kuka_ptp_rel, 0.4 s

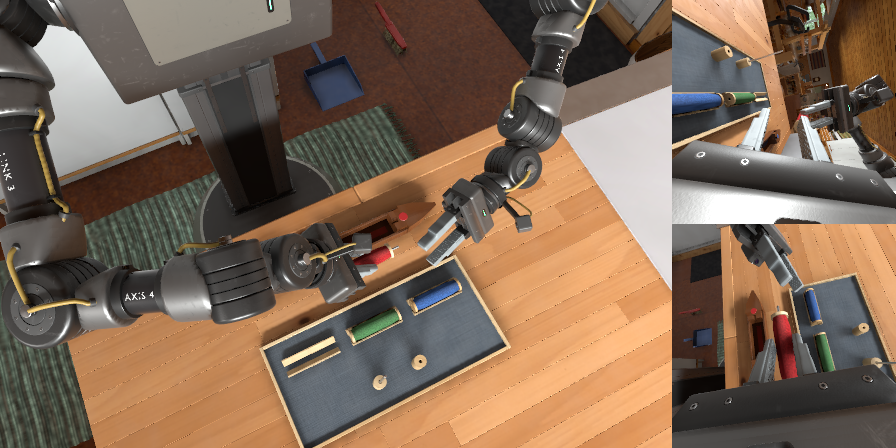R joints 66 13 -68 97 -69 -11 -111, 477 82 173, -3 64 -77, 100 5 0, 24. L joints 43 60 -80 103 1 26 -66, 499 198 149, 35 -93 -15, -41 -29 86, 40. Torso joints 840. Base. Camera 685 -61 935, -35 15 -93, 40 92 0

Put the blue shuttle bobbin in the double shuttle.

R: PTP_REL {A1 -0.63, A2 -0.39, A3 -0.37, A4 0.72, A5 0.31, A6 -1.03, A7 0.53}
R: GRIP(0.0)
L: PTP_REL {A1 9.12, A2 -1.70, A3 -3.89, A4 -4.56, A5 -11.03, A6 3.91, A7 -12.35}
